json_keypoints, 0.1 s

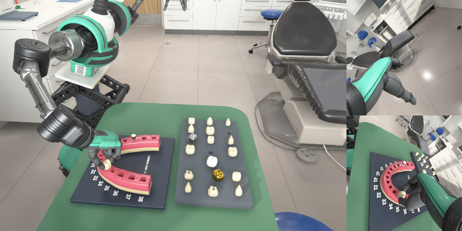R 334 -674 74, 1 -1 -100, 58 82 0, 8, tips 15 30 124, 16 60 125, 7 45 62, -10 43 56, -22 42 51. L 407 437 277, 0 0 -100, -100 0 0, 96, tips 15 12 123, 21 -106 124, 4 -106 125, -13 -107 122, -28 -104 102. Base. Camera 584 -1186 584, -10 83 -55, 99 11 -1
{"right": {"points": [332.4, -673.8, 193.6, 325.7, -685.9, 73.6, 341.8, -663.1, 73.6], "thumb": [15.2, 29.9, 124.0], "index": [16.3, 60.3, 125.1], "middle": [6.8, 45.4, 62.4], "ring": [-9.9, 43.2, 56.1], "little": [-21.8, 41.7, 50.6]}, "left": {"points": [406.6, 437.5, 397.3, 349.0, 436.9, 277.1, 465.0, 437.0, 277.5], "thumb": [15.0, 12.0, 123.1], "index": [21.1, -105.7, 124.2], "middle": [4.0, -106.2, 125.3], "ring": [-12.5, -106.9, 121.5], "little": [-28.1, -104.4, 102.2]}, "base": [0.0, 0.0, 0.000]}

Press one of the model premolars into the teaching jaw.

{"right": {"points": [333.6, -674.5, 189.3, 328.0, -682.5, 69.3, 339.5, -666.2, 69.3], "thumb": [16.6, 49.0, 118.1], "index": [19.1, 41.5, 118.1], "middle": [6.8, 44.6, 62.9], "ring": [-10.0, 43.5, 56.0], "little": [-21.4, 41.7, 50.5]}, "left": {"points": [407.8, 434.9, 398.5, 350.1, 434.6, 278.3, 466.1, 434.7, 278.7]}}
